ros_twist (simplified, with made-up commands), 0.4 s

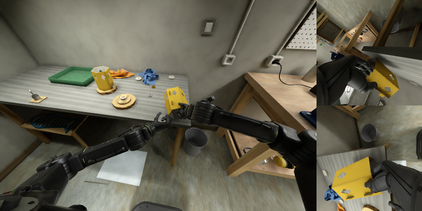R 561 -36 920, 84 54 -9, 4 -22 -97, 0, tips 12 36 103, 20 43 105, 5 44 105, -9 36 47, -18 35 43. L 510 46 878, 100 -5 8, 1 89 46, 25, tips 13 -20 105, 20 -59 105, 5 -57 105, -8 -34 53, -18 -32 48. Base. Head 9 42. Camera 135 13 1288, 73 12 -67, 16 -99 0

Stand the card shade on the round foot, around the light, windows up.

right_twist: {linear: {x: -0.038, y: -0.033, z: 0.028}, angular: {x: -0.01, y: -0.70, z: 0.10}}
right_gripper: {position: 0.000}
right_thumb: {thumb_x: 0.000, thumb_y: 0.000, thumb_z: 0.000}
right_index: {index_x: 0.000, index_y: 0.000, index_z: 0.000}
right_middle: {middle_x: 0.000, middle_y: 0.000, middle_z: 0.000}
right_ring: {ring_x: 0.000, ring_y: 0.000, ring_z: 0.000}
right_little: {little_x: 0.000, little_y: 0.000, little_z: 0.000}
left_twist: {linear: {x: 0.054, y: 0.079, z: 0.112}, angular: {x: -0.33, y: 0.42, z: -0.29}}
left_gripper: {position: 0.031}
left_thumb: {thumb_x: 0.000, thumb_y: 0.008, thumb_z: 0.000}
left_index: {index_x: 0.000, index_y: -0.010, index_z: -0.001}
left_middle: {middle_x: 0.000, middle_y: -0.007, middle_z: 0.001}
left_ring: {ring_x: 0.000, ring_y: 0.000, ring_z: 0.004}
left_little: {little_x: -0.001, little_y: 0.000, little_z: 0.003}
cmd_vel: {linear: {x: 0.000, y: 0.000}, angular: {z: 0.000}}
head: {pan: 0.00, tilt: 0.00}
